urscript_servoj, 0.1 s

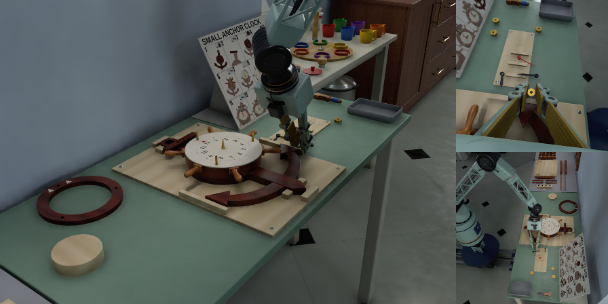R joints 6 44 107 -50 37 -52, 781 -233 22, 0 -47 -88, -100 0 0, 20. Torso joints 38. Base. Camera 175 898 657, 53 -71 -46, -80 -60 -1
servoj([0.0985, 0.7733, 1.8606, -0.8781, 0.6536, -0.9152])
rq_move(225)
set_torso([0.038])
set_base([0.000, 0.000, 0.0000])

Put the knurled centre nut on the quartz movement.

servoj([0.1046, 0.7574, 1.8886, -0.8919, 0.6424, -0.9040])
rq_move(255)
